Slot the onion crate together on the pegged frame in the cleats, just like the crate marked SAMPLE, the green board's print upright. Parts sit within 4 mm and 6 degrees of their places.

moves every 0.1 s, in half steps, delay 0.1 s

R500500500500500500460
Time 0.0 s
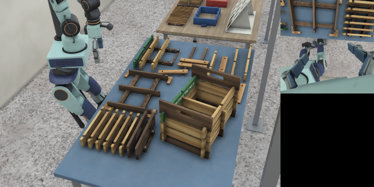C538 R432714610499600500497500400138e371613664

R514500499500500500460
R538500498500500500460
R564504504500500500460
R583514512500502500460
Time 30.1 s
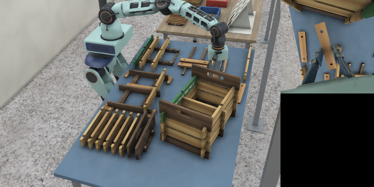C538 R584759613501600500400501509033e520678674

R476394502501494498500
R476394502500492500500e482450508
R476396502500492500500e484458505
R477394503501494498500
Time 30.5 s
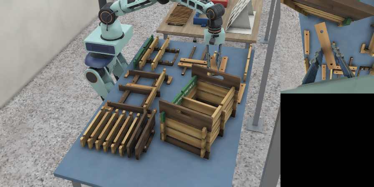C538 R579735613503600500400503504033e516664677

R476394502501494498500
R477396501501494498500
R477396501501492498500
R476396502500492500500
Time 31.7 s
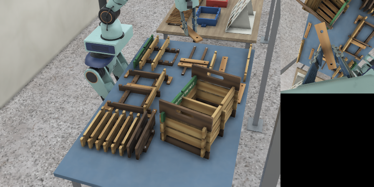C538 R546688612515599506408516465033e492631683

R399532500504464493500
R402544500506464494500
R407552498507468495500
R409560499507470495500
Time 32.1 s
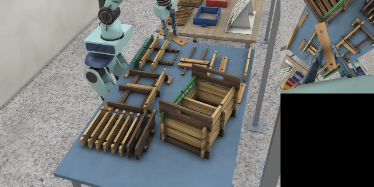C538 R524694612519597514422524442033e479623685

R412562501507470495500
R415564500506470494500
R418568499506470497500e497510469
R419572500506472497500e505516464
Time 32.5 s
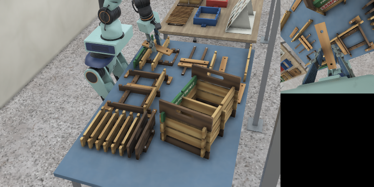C538 R504708612521595524438531428033e474622680

R429580499506474497500
R441588499504478497500
R452594500503484499500
R459598500503486499500
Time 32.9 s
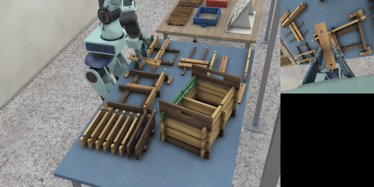C538 R488726611518593532455537419033e475626670

R460600498503486499500
R462598499503486499500e520544449
R466596499502488501500
R475590500500492500500
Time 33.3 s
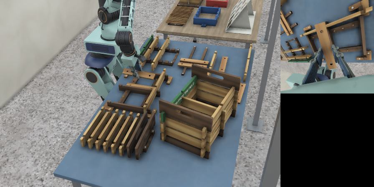C538 R479748611516591537464540416033e478635658

R484564500500496500500
R493528501
hold
hold
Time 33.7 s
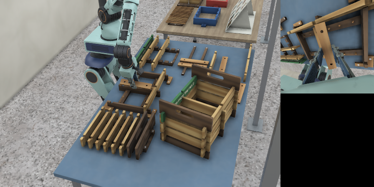C538 R475762611515591538467541415033e480642651

hold
hold
R501502498501500498500
R502506497502500497500
R501526498
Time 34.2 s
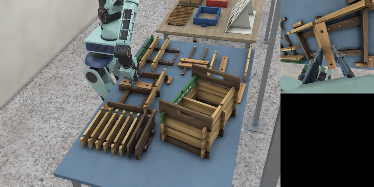C538 R475762611515591538467541415033e479642651

R500544500
R500546500
R500540500
R500530500e510518490
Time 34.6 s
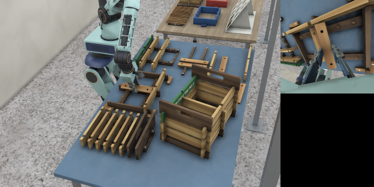C538 R476770611516591539468542415033e480647647

R500524500
R500522500
R498520499
R498512499
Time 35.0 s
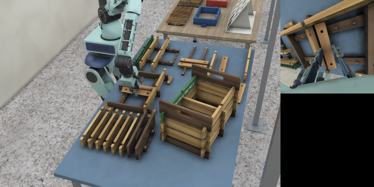C538 R476776611516591539468542415033e481650644

hold
hold
R500498500498500499510
R500500500500500500505
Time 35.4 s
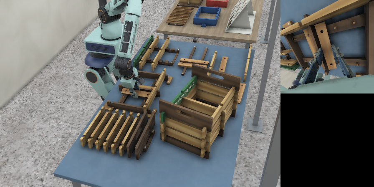C538 R476778611516591539468542415033e481651644

hold
R500500500500500500500
R500496500
R498474495
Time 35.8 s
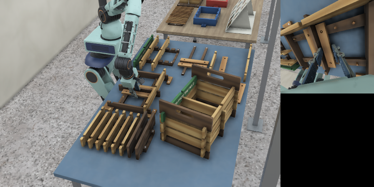C538 R476778611516591539468542415038e481651644

R501454494500502500500
R527442509497510501500
R558440528496518503500
R578444542494524503500e520446578
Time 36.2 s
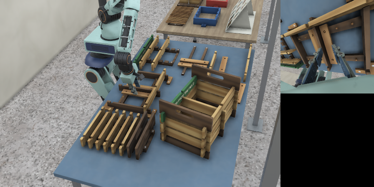C538 R478769611517591537465541416038e480645648

R586454546494528503500e522450583
R592466549494530503500
R594476549495530504500
R596486550495532504500
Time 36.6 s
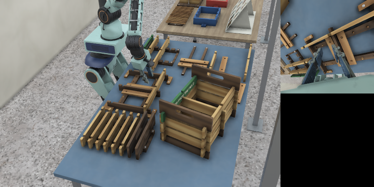C538 R496759621521594528447535423038e485634667

R598492551494532506500
R596498550494532506500
R598502551495532504500e527496566
R598506551495532504500
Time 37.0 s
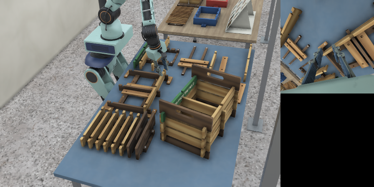C538 R517756632522596519428529437038e488629682

R598508551494532506500
R596506550496532507500
R598506551497532505500
R598506551497532505500
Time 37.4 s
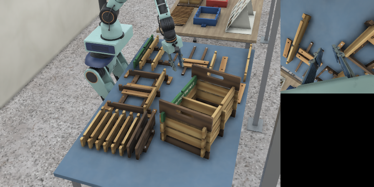C538 R539758644520598510414522455038e496631696

R598506551496532507500e545540567
R600506552498532508500e547548568
R599506553499532506500e544552560
R596506550499534506500
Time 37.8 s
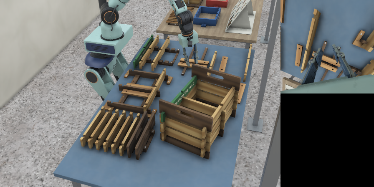C538 R560760655515599503404515477038e506640710

R596506550499532506500
R598506551500532504500
R597508552502532505500
R598508551502532505500
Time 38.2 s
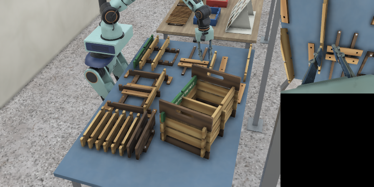C538 R581761667509600500400509501038e516654720

R598512551502532505500
R592518549502530505500
R584524543503528504500
R562544533503520502500
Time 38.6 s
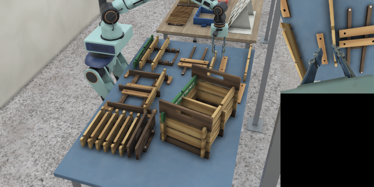C538 R602764678502600498403502524038e525672718

R534568517503510499500
R513556505
R505524498
R501502498
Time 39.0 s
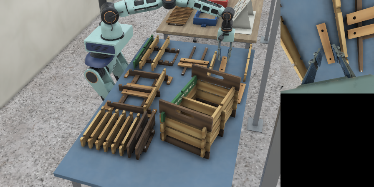C538 R610776683499600499406500534038e529688711

hold
R500500500500500500510
R499512497
R498530495500502500500
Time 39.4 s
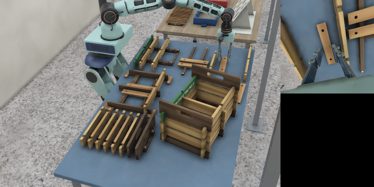C538 R610776683500600500406500534040e529688711

R497536496
R498530499
R500518500e504516500
Re503512502
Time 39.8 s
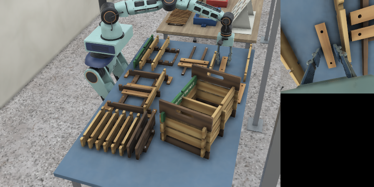C538 R610782683500600500406500535048e529691711

hold
hold
R500500500500500500460
R500500500500500500460
